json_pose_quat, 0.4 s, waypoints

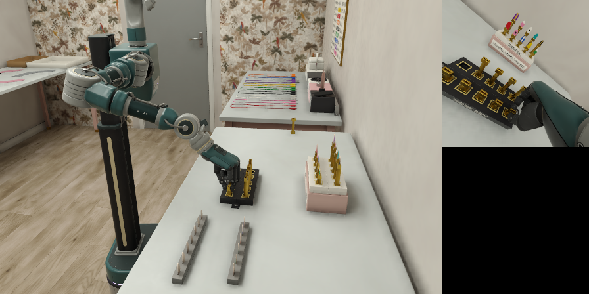R 415 -558 51, 7 -3 -100, 97 -21 7, 1, tips 15 35 125, 16 57 126, 6 44 71, -10 41 63, -21 40 57. Base. Camera 415 -1519 579, -2 92 -39, 100 1 -2
{"arm": {"position": [0.415, -0.558, 0.051], "rotation": [0.033, 0.779, 0.626, 0.016], "gripper": 0.001, "thumb": [0.015, 0.035, 0.125], "index": [0.016, 0.057, 0.126], "middle": [0.006, 0.044, 0.071], "ring": [-0.010, 0.041, 0.063], "little": [-0.021, 0.040, 0.057]}, "base": [0.000, 0.000, 0.000]}

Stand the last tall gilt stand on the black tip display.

{"arm": {"position": [0.415, -0.559, 0.093], "gripper": 0.011, "thumb": [0.015, 0.028, 0.125], "index": [0.015, 0.065, 0.126], "middle": [0.006, 0.044, 0.073], "ring": [-0.010, 0.041, 0.065], "little": [-0.021, 0.040, 0.059]}}
